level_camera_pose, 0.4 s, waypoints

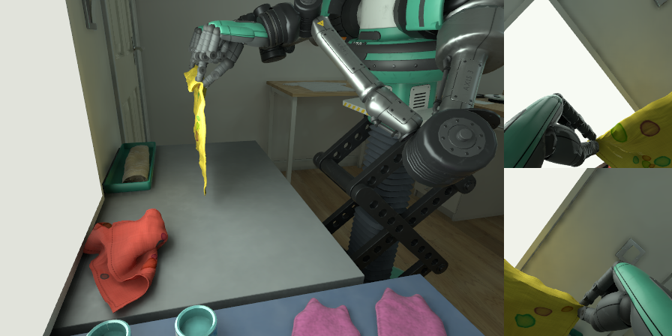R -148 69 838, -52 85 -11, -83 -53 -19, 0, tips 15 39 125, 17 51 126, 6 45 63, -10 43 56, -22 41 51. L -91 69 595, -51 85 -11, 83 53 19, 0, tips 14 -36 125, 17 -50 125, 6 -45 63, -10 -43 56, -22 -42 51. Base. Camera 1089, 1 39 92, 100 -2 0
R463517460448585489417447481000t500500500i500500500m500500500r500500500l500500500 L477517399449585489583553519000t500500500i500500500m500500500r500500500l500500500 B500500500

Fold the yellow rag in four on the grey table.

Rt502517493i502483493m500499501r499500500 Lt502481493i503516494m500501501
